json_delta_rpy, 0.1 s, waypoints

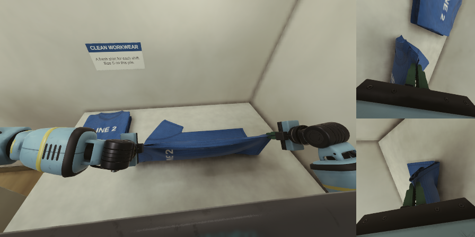R 430 -472 184, 63 1 -78, -78 0 -63, 4. L 430 137 184, 64 1 -77, 77 0 64, 4. Base. Head -6 43. Camera 99 -8 644, 73 -7 -68, -10 -99 0

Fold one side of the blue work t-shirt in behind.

{"right": {"position": {"x": -13.9, "y": -0.4, "z": -12.5}, "rotation": {"roll": -0.3, "pitch": -1.9, "yaw": -0.1}, "grip": 0.00}, "left": {"position": {"x": -14.7, "y": -0.6, "z": -11.6}, "rotation": {"roll": 0.1, "pitch": -0.5, "yaw": 0.1}, "grip": 0.01}, "base": {"forward": 0.1, "left": 0.2, "turn_left": 0.0}, "head": {"pan": 0.2, "tilt": 0.0}}
